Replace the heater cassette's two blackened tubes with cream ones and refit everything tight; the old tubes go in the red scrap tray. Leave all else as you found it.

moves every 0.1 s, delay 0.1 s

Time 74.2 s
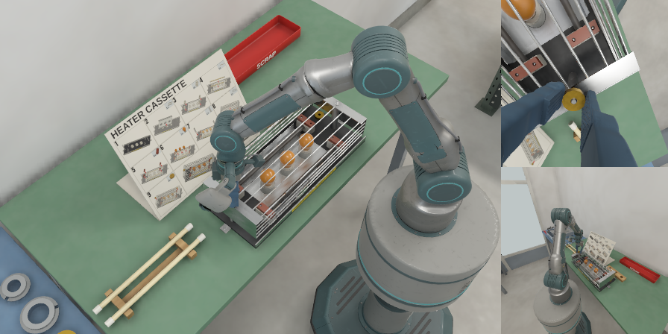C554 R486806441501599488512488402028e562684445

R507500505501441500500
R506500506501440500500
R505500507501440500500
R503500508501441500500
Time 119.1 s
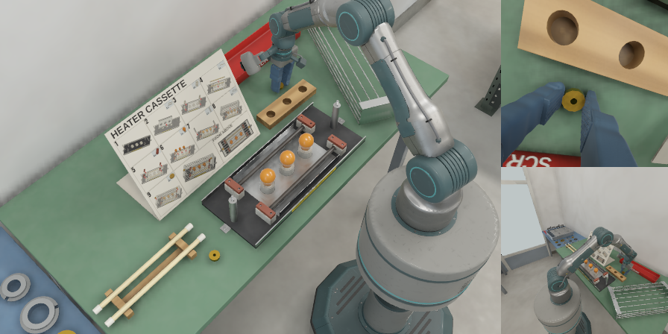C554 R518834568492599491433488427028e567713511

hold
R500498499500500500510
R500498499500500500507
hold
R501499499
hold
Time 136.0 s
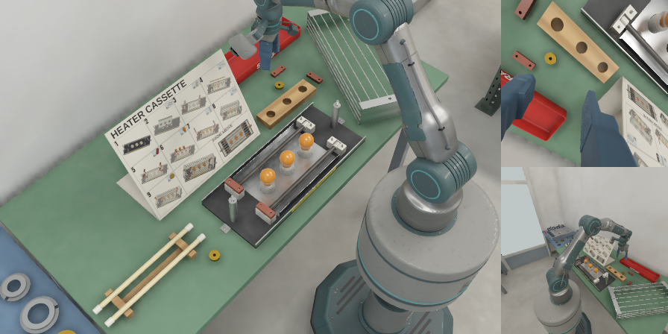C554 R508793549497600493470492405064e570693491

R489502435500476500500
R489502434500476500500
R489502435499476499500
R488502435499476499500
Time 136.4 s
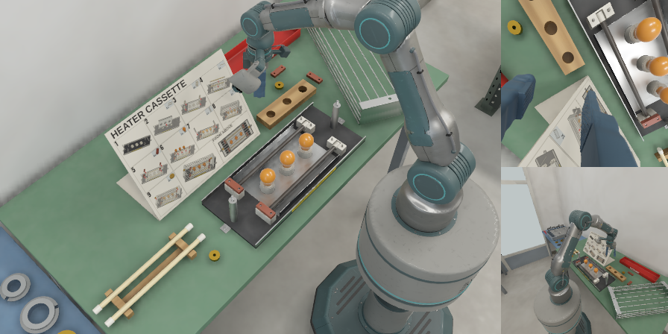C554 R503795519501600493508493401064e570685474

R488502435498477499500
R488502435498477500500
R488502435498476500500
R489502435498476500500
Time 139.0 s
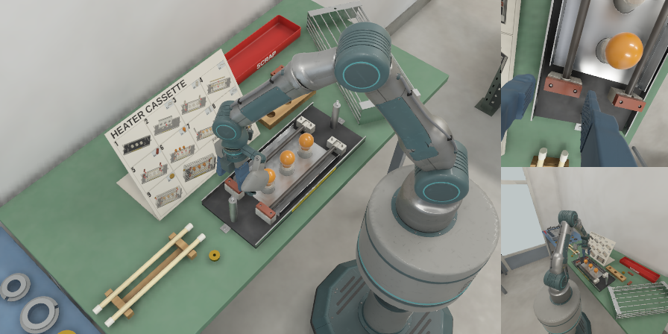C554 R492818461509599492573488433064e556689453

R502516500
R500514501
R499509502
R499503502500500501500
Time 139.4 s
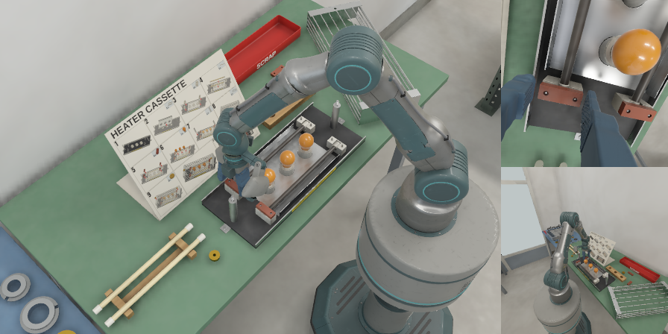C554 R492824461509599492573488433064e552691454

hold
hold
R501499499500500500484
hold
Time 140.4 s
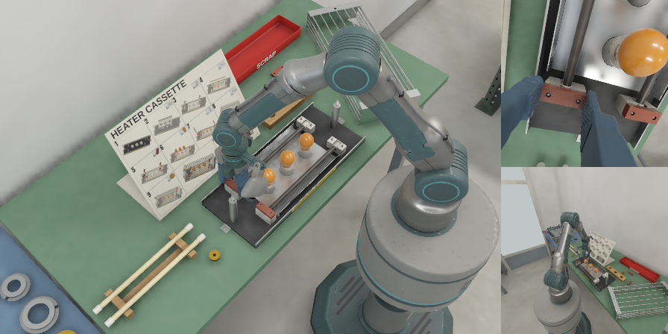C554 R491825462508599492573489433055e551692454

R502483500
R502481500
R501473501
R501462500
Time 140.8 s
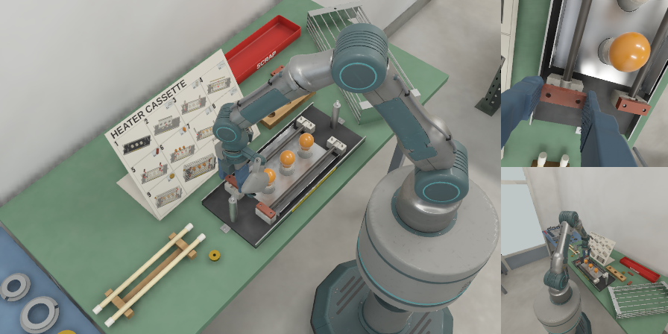C554 R491818462508599492573489433055e554690454

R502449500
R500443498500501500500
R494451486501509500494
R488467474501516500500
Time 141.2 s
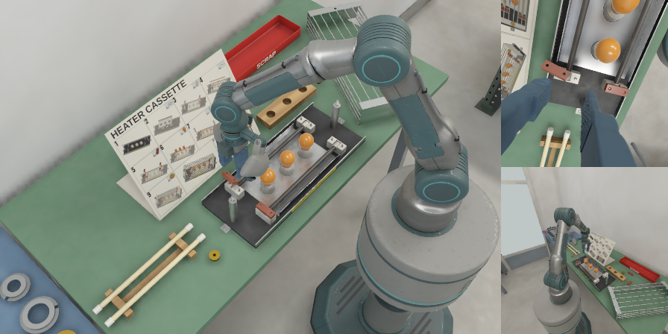C554 R490796460507599492570490430045e566682451

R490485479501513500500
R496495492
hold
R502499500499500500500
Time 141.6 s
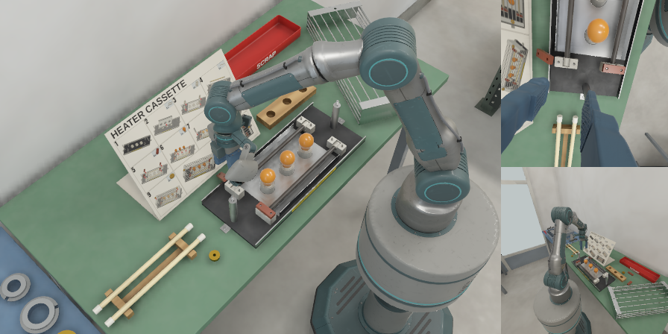C554 R487793455507600493562490422048e566682449

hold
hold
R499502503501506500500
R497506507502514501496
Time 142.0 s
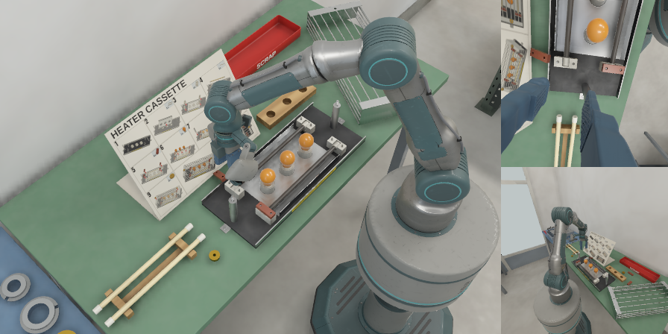C554 R488793454507599492561490422048e566682449

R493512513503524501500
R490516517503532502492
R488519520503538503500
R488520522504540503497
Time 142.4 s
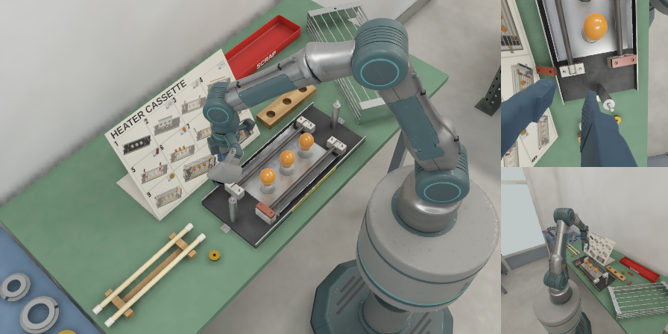C554 R484799460503600495529494404040e563684450

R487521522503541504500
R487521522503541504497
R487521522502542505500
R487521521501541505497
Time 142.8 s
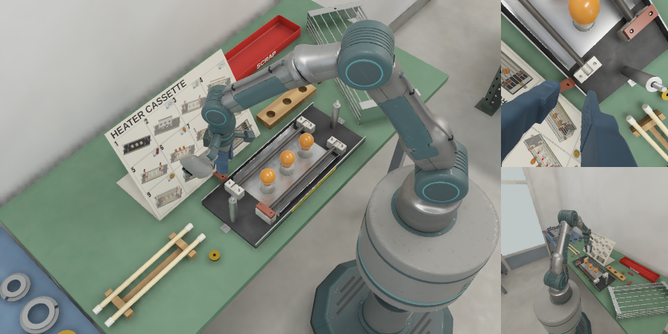C554 R477809470496600499464498407034e556689455

R488521520501538505500
R490520518501533505500
R494518511500522504500
R498515506500511503500
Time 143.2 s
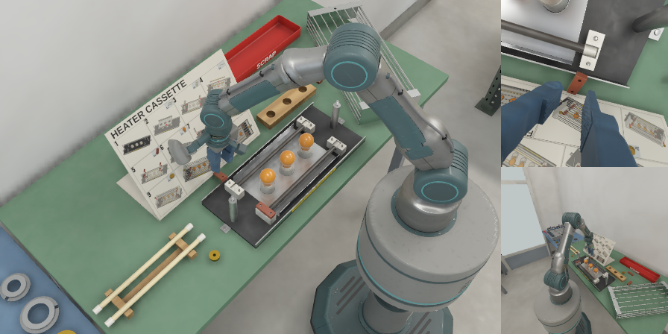C554 R473818477491600503427495432031e551693458

R500509502
hold
hold
R502498500500500500500
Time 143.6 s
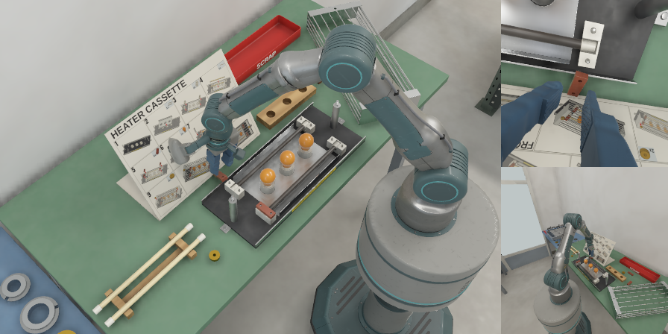C554 R472821477490599503425495434031e549694458

hold
R501502500
R500509500
R500516500
R499520500
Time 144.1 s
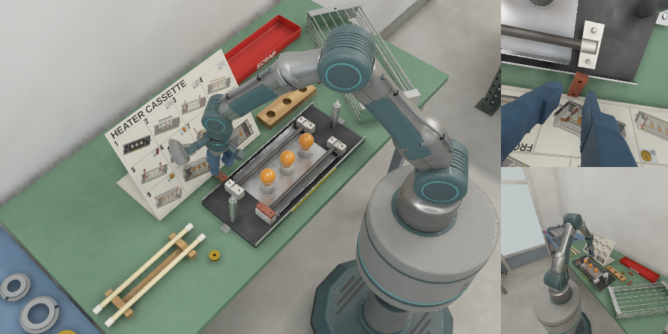C554 R472823477491600503425495434031e547696459

R500519501
R503514502
R504506503
R503501502
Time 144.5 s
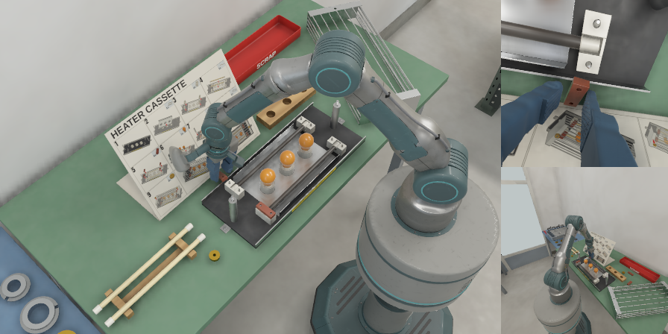C554 R472830478491600503425495434031e545699460

hold
R501499500
R502499500500500500480
hold
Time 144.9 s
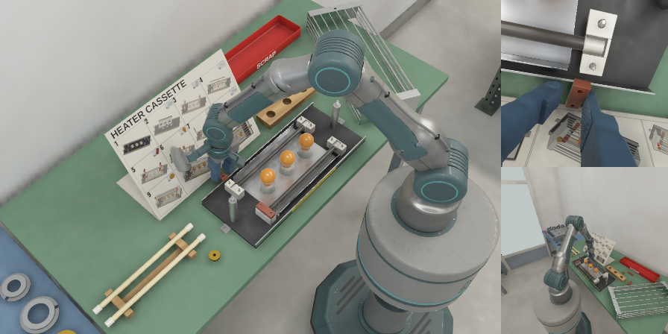C554 R472831478491600503425495434031e544699460

R501498500
hold
hold
hold
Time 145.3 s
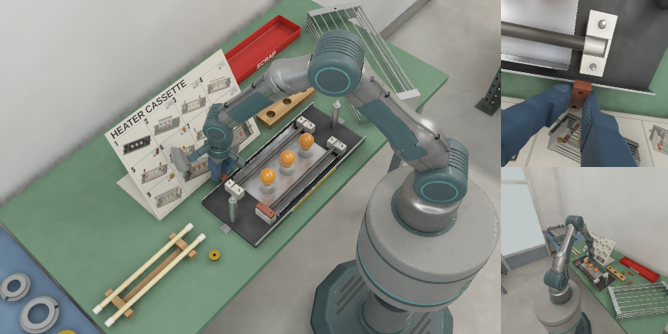C554 R472831478491600503425495434019e544699460

R501491500
R501483500
R502474500
R502467500
R501455500
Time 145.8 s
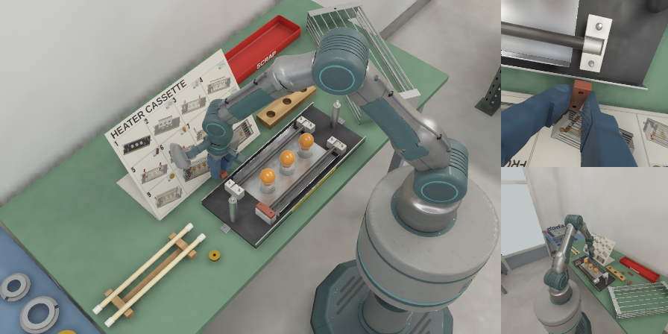C554 R472825478490599503425495434019e547696459

R500447496500498500500
R499450481499489501500
R498462463497478502500
R496478448496470504500
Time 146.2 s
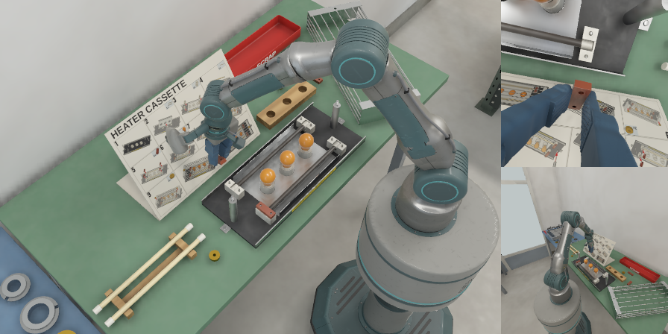C554 R472807476489599502429494430019e556689456

R495490442495466505500
R494496439496464506500
R494496439496464507500
R495496438496464509500
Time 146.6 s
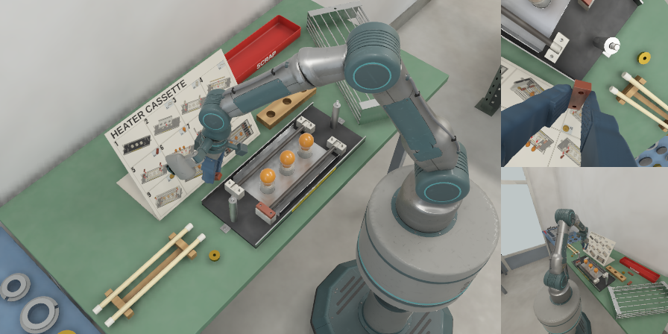C554 R469801450484598490473486405019e560686447

R495496438496464510500
R495497439497465511500
R495497439498465512500
R495497439498465514500
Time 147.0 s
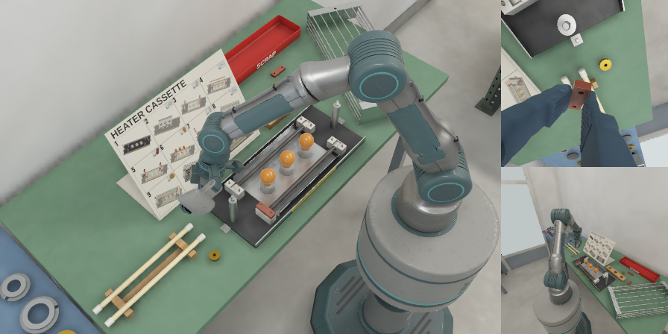C554 R467800429480596479518483403019e560685442

R495498439499466514500
R495507442499469514500
R495519449499473514500
R497539468499482509500
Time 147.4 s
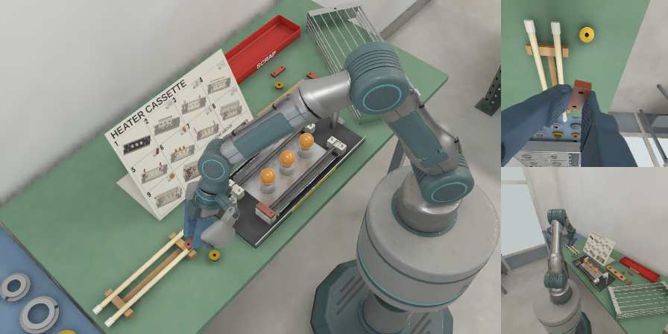C554 R464800404475591467563490423019e558686436

R500554487
R501558498499499501500
R501550501
R502536502
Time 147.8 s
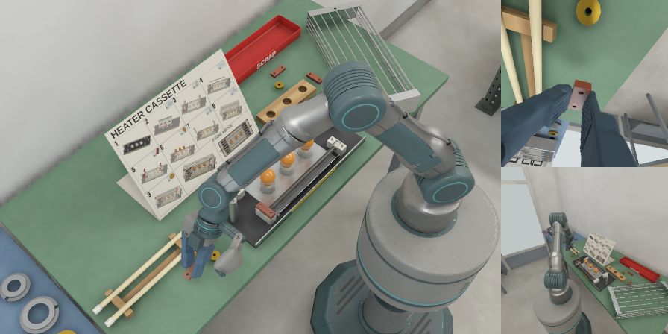C554 R463821396473589462575494434019e545697431

R502524502
R502515501
R501511500
R501506500
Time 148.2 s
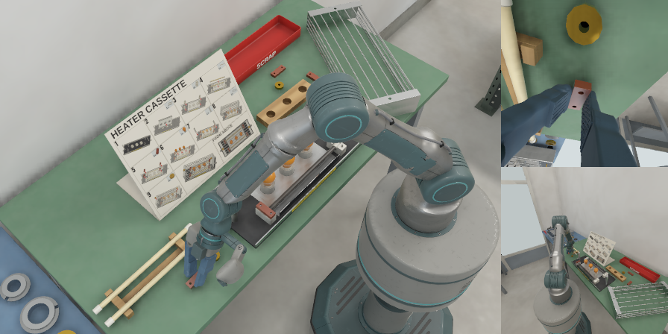C554 R463831396473589462575494434019e541701431

hold
hold
hold
hold
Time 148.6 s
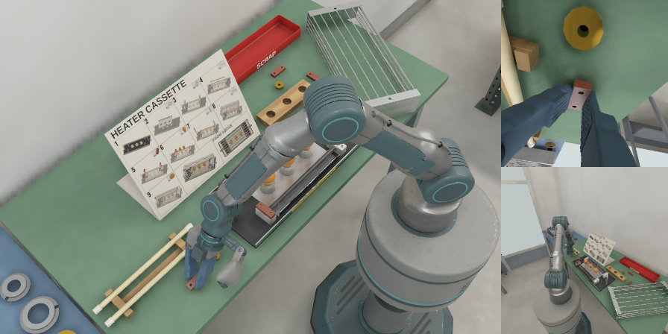C554 R463833396473589462575494434019e541702431

R501500500500500500510
hold
hold
hold
R502498500
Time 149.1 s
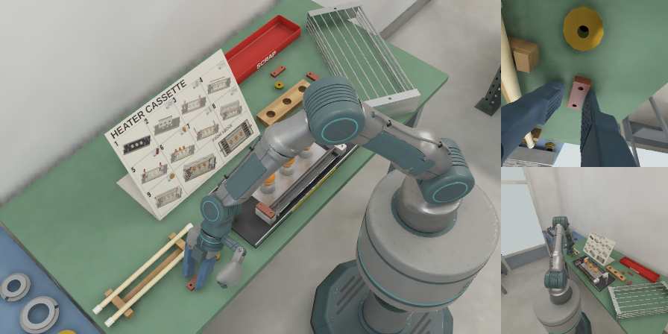C554 R463833396473589462575494434029e541702431

R503496499
R503493498
R503486498
R503479500
R504466503501500500500
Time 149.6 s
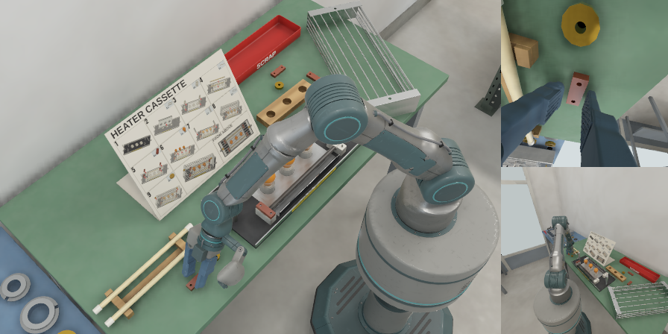C554 R464831395473589462575494434029e542700430

R509458507502500499507
R521457518504500496500
R534463530506499493513
R542470538507499491500
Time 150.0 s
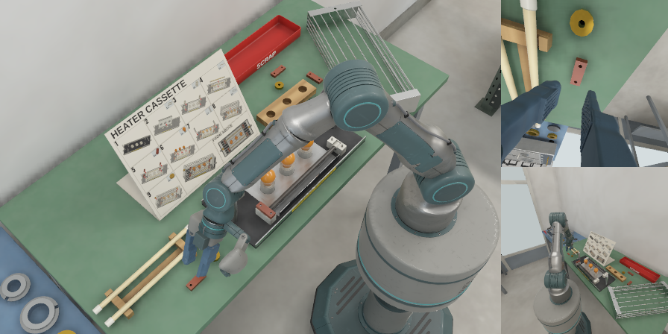C554 R469814400476591466574495433040e556689434

R545474540508499490507
R547477541509500490500
R547477541509500489506
R547477542509499489500
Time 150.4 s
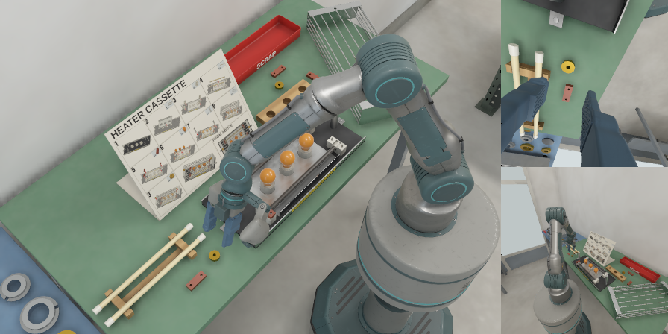C554 R485805414486595474574493434049e566682438

R547476542509499489506
R548477542509499489500
R546482540509499490503
R536507532507499492500
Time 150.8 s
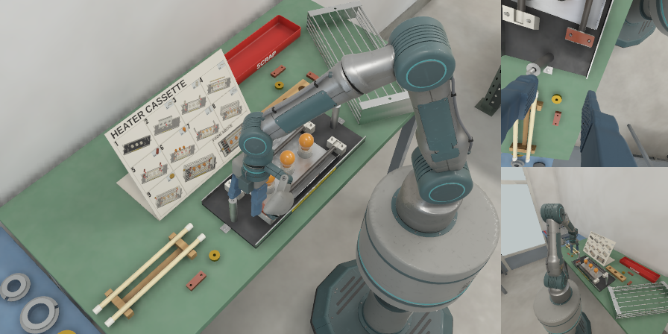C554 R503796431499599485574490433061e581676442

R524533521505500493500
R512548510
R505546503502500498500
R503535500
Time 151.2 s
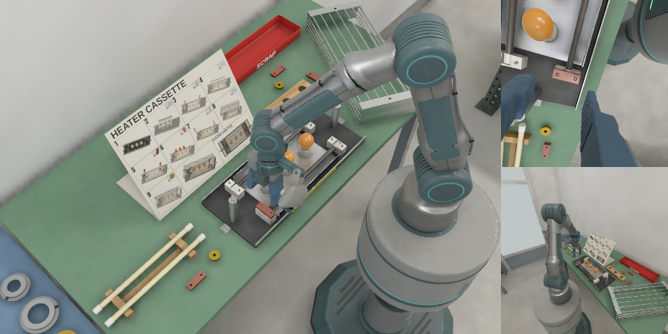C554 R513808441509599492573488432064e575678444

R502523500
R501511500
hold
hold
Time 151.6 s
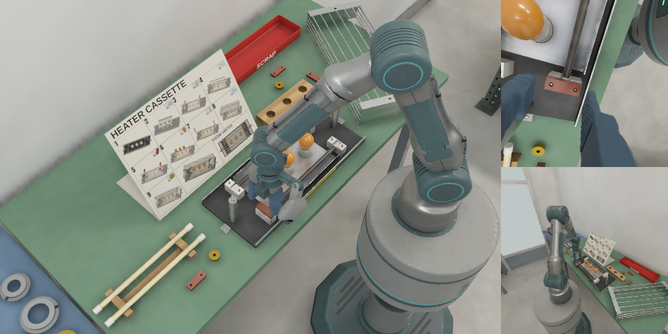C554 R514817441509599493573488432064e570680444

hold
R502503501
R502509501500499501500
R502515500
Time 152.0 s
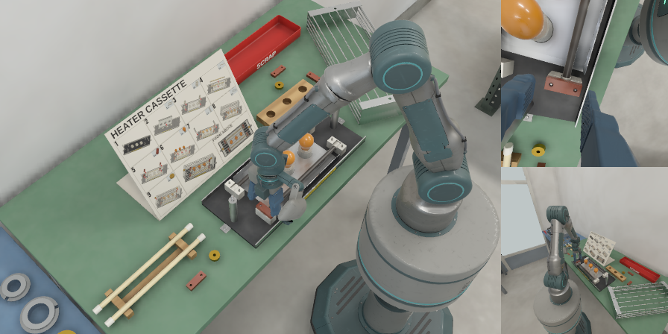C554 R514817441509599493573489432064e570680444

R502516500
R501514501
R500509502
hold
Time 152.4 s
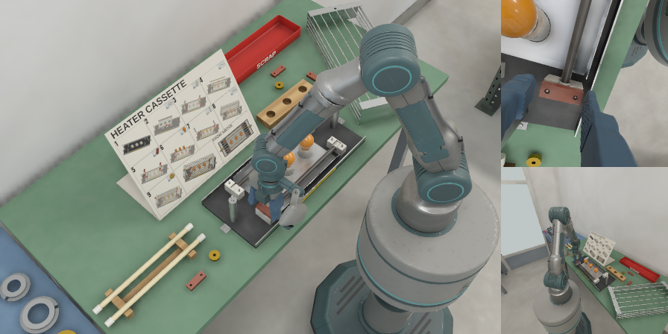C554 R514823441508599493574489433064e565682444

R500500501
hold
R501499500500500500484
hold
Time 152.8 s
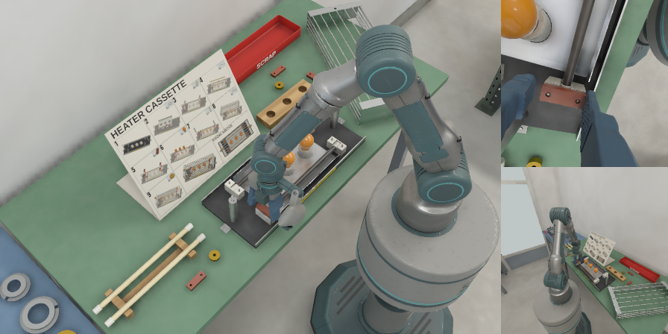C554 R513825442508599493574489433064e564683444

hold
hold
hold
hold
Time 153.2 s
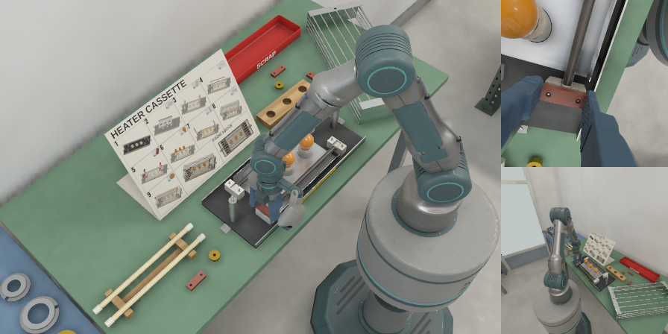C554 R513825442508599493573489433055e564683444

hold
R502498500500500500490
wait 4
R502493500
R502488500
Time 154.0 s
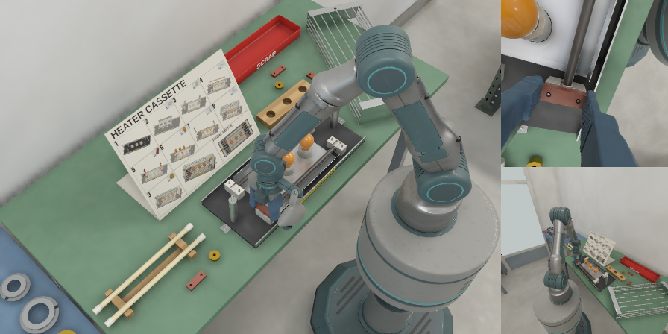C554 R513825442508599493573489433055e564683444

R502483500
R501482500
R501474500
R501463500
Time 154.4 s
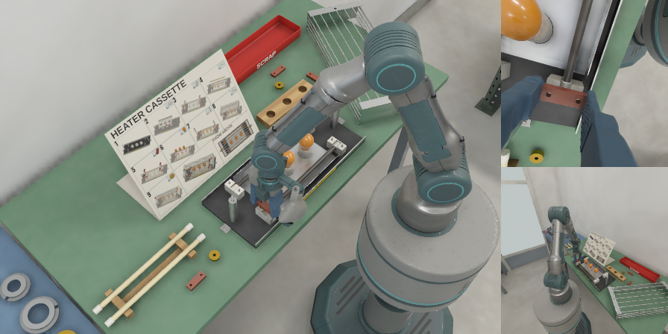C554 R514819442508599493573489433055e568681444

R500450499
R497444496500502500500
R484459484500511500500
R468482471501520500500
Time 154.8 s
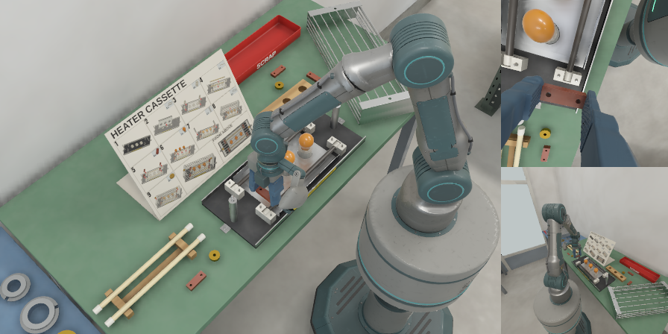C554 R513801441507599493573490432055e581675444

R457504461501526500500
R454515458501527501500
R455520458500528502500
R455520458500528502500
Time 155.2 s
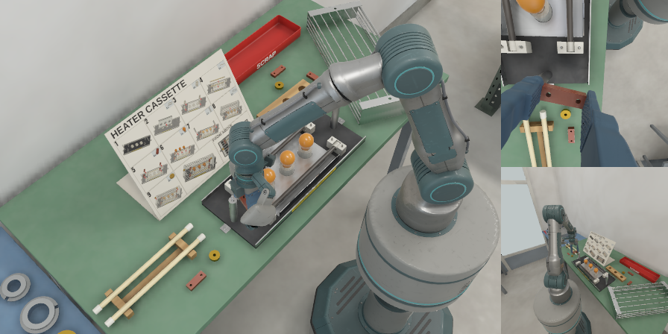C554 R497800428506600493548491412055e571679439

R455520458499528502500
R455520458499528502500
R455520459499528502500
R455520459499528502500
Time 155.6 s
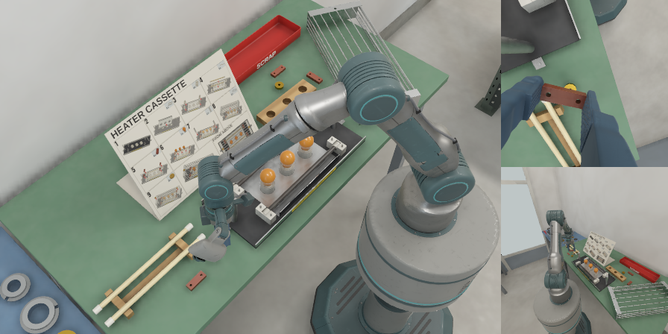C554 R479808411502600493510492401055e555690431

R455520458499528502500
R455521458499528502500
R454521458498528503500
R455520459498528503500
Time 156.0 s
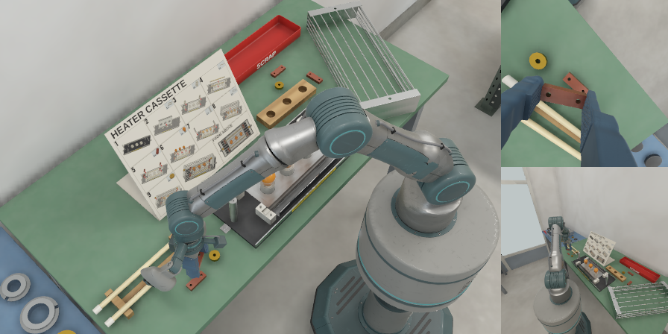C554 R458818392498600493467493406055e537708419

R457519462498526502500
R462520465498523502500
R474522476498517502500
R486523486498510502500
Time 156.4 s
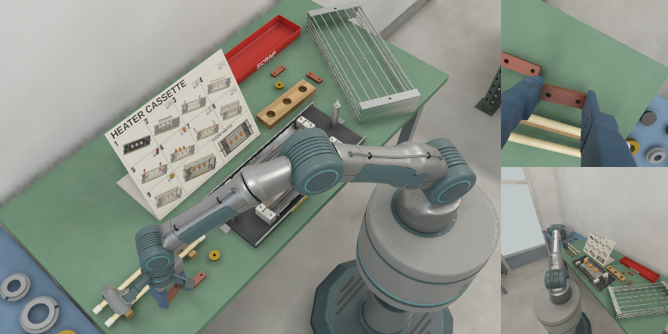C554 R441826377494600493437491423055e528727411

R495519495
R499514499
R501507500
hold
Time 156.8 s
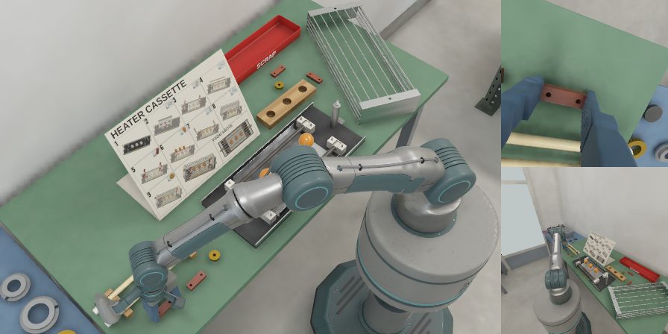C554 R439833375492599492433489427055e526731410

hold
hold
R502498501500500500510
R502499501500500500509
hold
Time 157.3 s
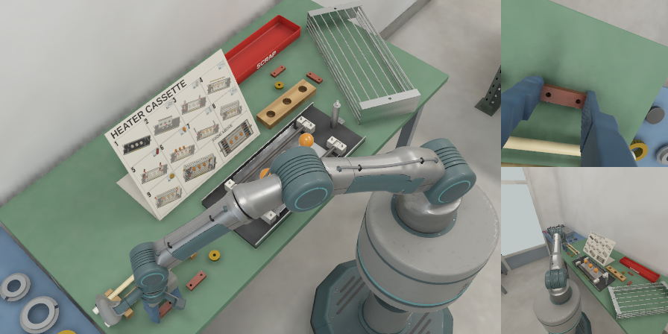C554 R439834375493599492433489427055e526731410

hold
R501497499
R500494498
R499489498
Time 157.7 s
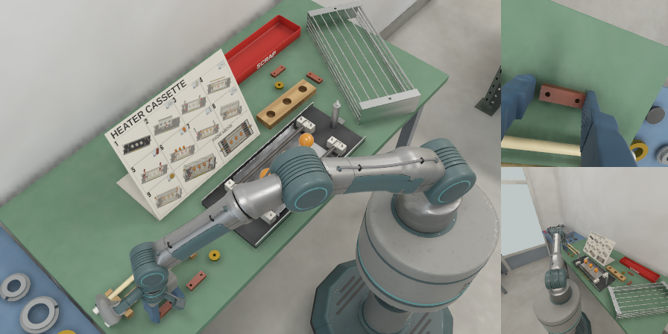C554 R439834375492599492433489427064e526731410

R500482499
R501470500
R502456500
R503444501
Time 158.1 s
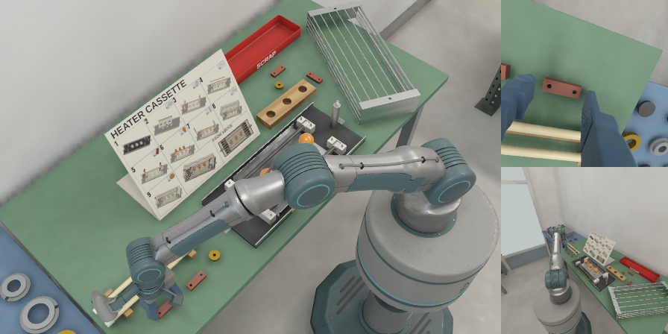C554 R438825374492599492433489427064e527729411

R503436502501501500500
R509442513500505499496
R520459531500510498500
R530477548500515498493
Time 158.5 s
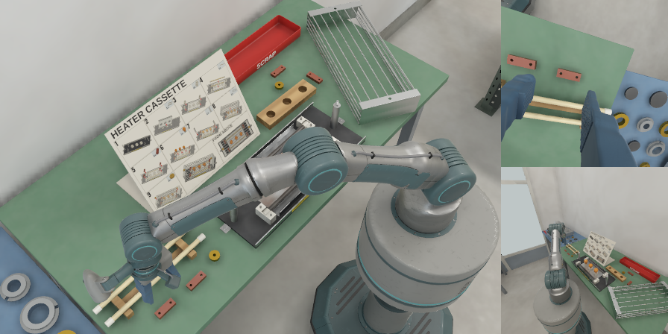C554 R441801380493599492428489432061e534714415

R535489554500518498500
R536496556500520497496
R536499557500520497500
R536499558500519497496
